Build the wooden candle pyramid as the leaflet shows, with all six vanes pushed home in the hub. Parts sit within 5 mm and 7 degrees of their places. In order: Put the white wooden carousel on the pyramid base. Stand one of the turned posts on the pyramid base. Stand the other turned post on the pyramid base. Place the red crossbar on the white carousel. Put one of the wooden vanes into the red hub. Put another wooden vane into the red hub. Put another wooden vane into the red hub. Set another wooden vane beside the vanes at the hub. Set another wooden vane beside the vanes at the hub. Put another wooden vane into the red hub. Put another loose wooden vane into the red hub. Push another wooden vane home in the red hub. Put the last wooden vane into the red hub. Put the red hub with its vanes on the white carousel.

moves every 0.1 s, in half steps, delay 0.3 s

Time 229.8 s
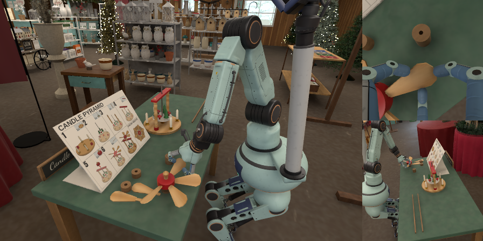C528 R504645419463586536592537507044t500468633i525514634m474515633e552516433

hold
Rt500500499i505503504m496502504
Ri503502504m498501503
Rt500501498
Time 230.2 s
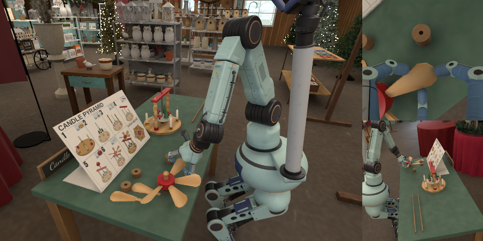C528 R504645419463586535592537507049t500465636i527515634m472516634e552516433

hold
Rm501500500
Rt500499501
hold
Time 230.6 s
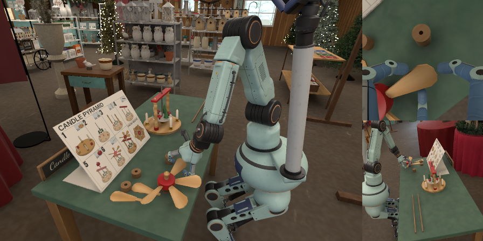C528 R504645419463586535593537507056t500465636i532518637m468518637e552516433

hold
R506478494t500491509i508505509m492505509
R512456489498500499500t500491509
R511448488493504500500m493504507
R504450491487510498500
R494460491478516497500
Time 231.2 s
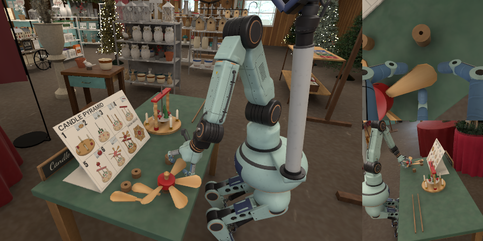C528 R504644419463586536593537507057t500464637i532518638m468518638e553515434

R484472492472520498500t500499500
R479482491471522497500
R479486491471524497500
R477488492471524497500
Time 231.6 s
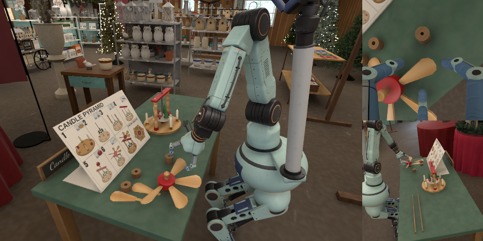C528 R505633416466589529593537497075t500455646i540523647m460523646e561510442

R477488492472526498500
R476488489472528498500
R476490489475528498500
R475492491476528496500
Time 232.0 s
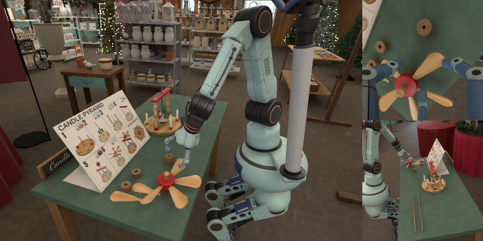C528 R501629414472595514591531473076t500454646i540523647m460523646e564508447

R474492488478530497500
R473494487479532498500
R473494487479532498500
R473494487481532499500
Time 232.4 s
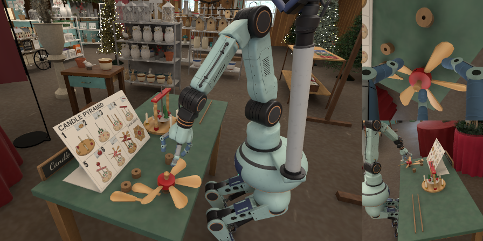C528 R496627411475597501583522449076t500454646i540523647m460523646e564508448

R473494487482534498500
R471494486485534497500
R471494486488534497500
R471496486488536497500
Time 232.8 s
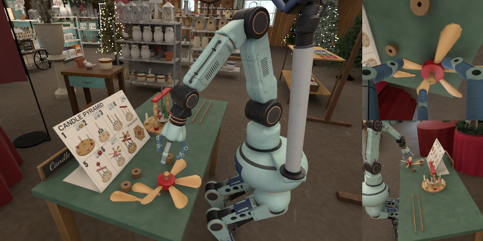C528 R491626408476597493571513430076t500454646i540523647m460523646e561509448

R471498486489536498500
R471500486489536498500
R471500486489536498500
R469502484491536496500
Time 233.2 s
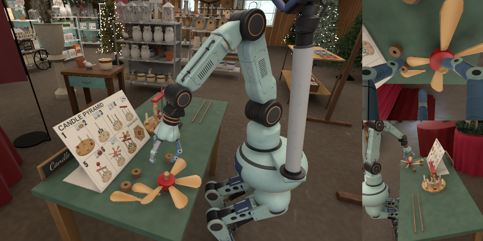C528 R484625405476596489550503414076t500454646i540523647m460523646e558511447

R469504484491536496500
R471506486489536498500
R471506486489536498500
R472508484491536496500
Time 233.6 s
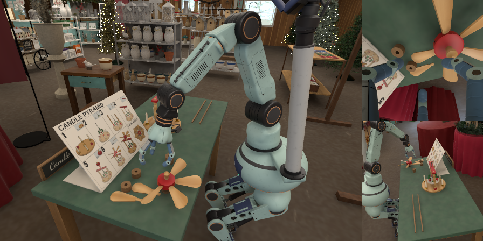C528 R477625401475596489521494402076t500454646i540523647m460523646e553513444

R472510484491538496500
R471512486489536498500
R471512486488536497500
R471512486489536495500
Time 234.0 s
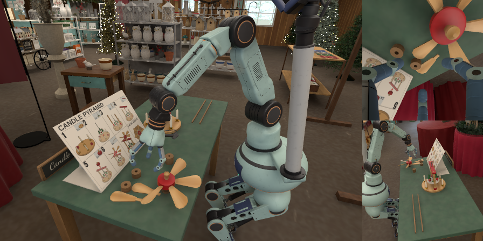C528 R471626398475596489494487401076t500454646i540523647m460523646e548516441

R471514486490536493500
R471514486491536492500
R471512486492536490500
R471512486493534488500
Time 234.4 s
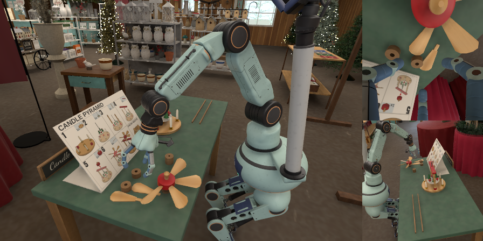C528 R465629395475596488466480408076t500454646i540523647m460523646e543520438

R471514486492534487500
R471514486491534484500
R473512487492532483500
R474512488493530481500
